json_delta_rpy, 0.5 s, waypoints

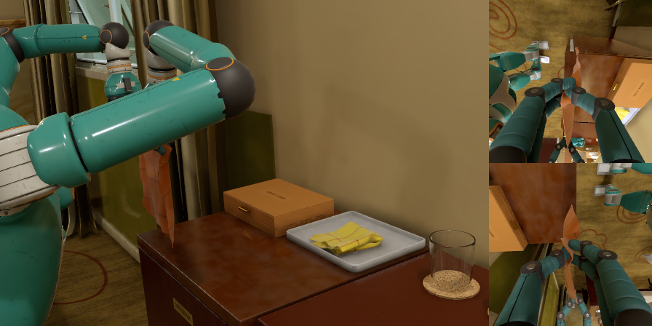R 402 47 257, 0 26 -97, -100 -1 0, 0, tips 0 -6 145, 12 5 147, -12 1 145. L 401 241 256, 0 -17 -99, 100 1 0, 0, tips 0 -2 143, 12 0 144, -12 -3 147. Base. Camera -34 -1065 520, 48 84 -26, 86 -51 -7

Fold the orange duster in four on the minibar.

{"right": {"position": {"x": 0.5, "y": -1.1, "z": 0.4}, "rotation": {"roll": -0.1, "pitch": 0.0, "yaw": 0.0}, "thumb": {"thumb_x": 0.0, "thumb_y": 30.5, "thumb_z": -20.6}, "index": {"index_x": 0.0, "index_y": -26.1, "index_z": -15.3}, "middle": {"middle_x": 0.0, "middle_y": -20.9, "middle_z": -12.8}}, "left": {"position": {"x": 0.3, "y": 1.2, "z": 0.4}, "rotation": {"roll": 0.0, "pitch": 0.0, "yaw": 0.1}, "thumb": {"thumb_x": 0.0, "thumb_y": -24.8, "thumb_z": -17.9}, "index": {"index_x": 0.0, "index_y": 19.5, "index_z": -11.6}, "middle": {"middle_x": 0.0, "middle_y": 23.7, "middle_z": -14.8}}, "base": {"forward": 0.1, "left": -0.2, "turn_left": 0.0}}
